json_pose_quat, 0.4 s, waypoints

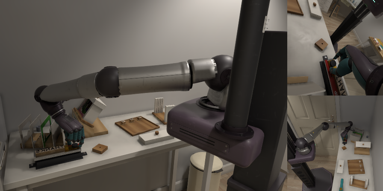R 533 276 63, 0 0 -100, -87 -49 0, 21, tips 14 22 125, 15 71 126, 6 43 67, -10 41 60, -22 40 54. Base. Camera -237 653 533, 67 -68 -29, -70 -71 4
{"arm": {"position": [0.533, 0.276, 0.063], "rotation": [0.000, -0.864, 0.503, -0.002], "gripper": 0.021, "thumb": [0.014, 0.022, 0.125], "index": [0.015, 0.071, 0.126], "middle": [0.006, 0.043, 0.067], "ring": [-0.010, 0.041, 0.060], "little": [-0.022, 0.040, 0.054]}, "base": [0.000, 0.000, 0.000]}

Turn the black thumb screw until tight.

{"arm": {"position": [0.533, 0.276, 0.070], "rotation": [-0.001, -0.877, 0.481, -0.002], "gripper": 0.019, "thumb": [0.015, 0.023, 0.125], "index": [0.015, 0.070, 0.125], "middle": [0.006, 0.043, 0.073], "ring": [-0.010, 0.039, 0.064], "little": [-0.021, 0.039, 0.059]}}
